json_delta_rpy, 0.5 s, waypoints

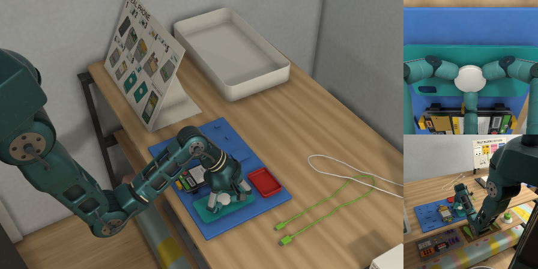R 406 -229 21, 0 0 -100, -47 88 0, 32, tips 0 -25 135, 21 12 135, -21 12 135. Base. Camera -262 -603 1041, 60 38 -70, 49 -87 -5

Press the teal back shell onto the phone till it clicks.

{"arm": {"position": {"x": 16.6, "y": 24.9, "z": 31.3}, "rotation": {"roll": 0.1, "pitch": -0.1, "yaw": 0.1}, "grip": 0.11, "thumb": {"thumb_x": 0.0, "thumb_y": 5.4, "thumb_z": -3.5}, "index": {"index_x": -8.9, "index_y": -5.3, "index_z": -5.3}, "middle": {"middle_x": 8.9, "middle_y": -5.4, "middle_z": -5.3}}}
